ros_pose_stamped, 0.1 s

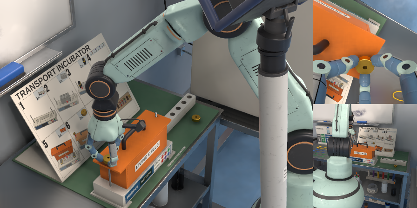R 383 250 945, 0 0 -100, -12 99 0, 22, tips 0 -19 146, 17 9 146, -17 9 146. Base. Camera -389 910 1884, 54 -59 -60, -74 -67 0
pose: {position: {x: 0.3834, y: 0.2497, z: 0.9453}, orientation: {x: -0.059, y: 0.998, z: 0.000, w: 0.002}}
gripper: {position: 0.0220}
thumb: {thumb_x: 0.0000, thumb_y: -0.0190, thumb_z: 0.1460}
index: {index_x: 0.0165, index_y: 0.0093, index_z: 0.1461}
middle: {middle_x: -0.0165, middle_y: 0.0095, middle_z: 0.1462}
base: {forward: 0.0000, left: 0.0000, turn_left: 0.000}

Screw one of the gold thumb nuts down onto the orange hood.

pose: {position: {x: 0.3824, y: 0.2492, z: 0.9454}, orientation: {x: 0.192, y: 0.981, z: 0.003, w: -0.001}}
gripper: {position: 0.0067}
thumb: {thumb_x: 0.0000, thumb_y: -0.0061, thumb_z: 0.1400}
index: {index_x: 0.0007, index_y: -0.0010, index_z: 0.1372}
middle: {middle_x: -0.0005, middle_y: 0.0001, middle_z: 0.1371}
base: {forward: -0.0001, left: 0.0000, turn_left: 0.000}
